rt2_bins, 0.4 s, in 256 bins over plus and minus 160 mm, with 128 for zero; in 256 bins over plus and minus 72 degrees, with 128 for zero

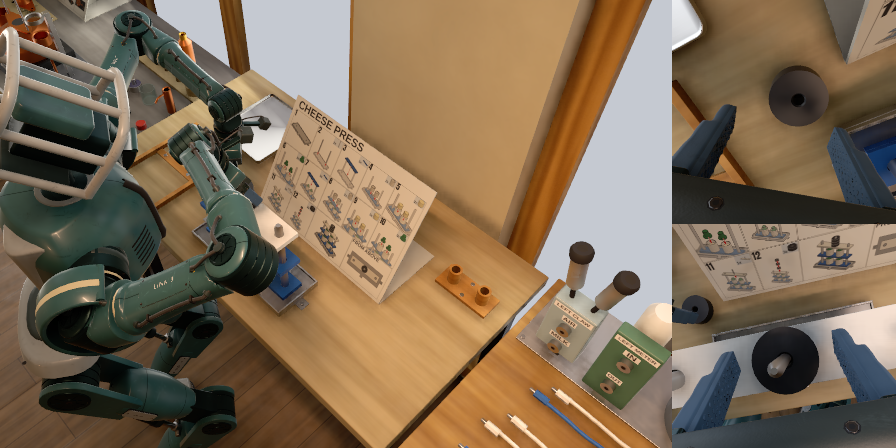R 333 49 253, 38 22 -90, 50 -86 0, 75. L 332 279 75, -1 0 -100, -15 -99 0, 75. Base. Camera 305 -825 1213, 16 60 -78, 97 -25 0

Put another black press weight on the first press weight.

0 181 113 121 122 139 127 80 132 121 123 129 128 127 81 128 128 128
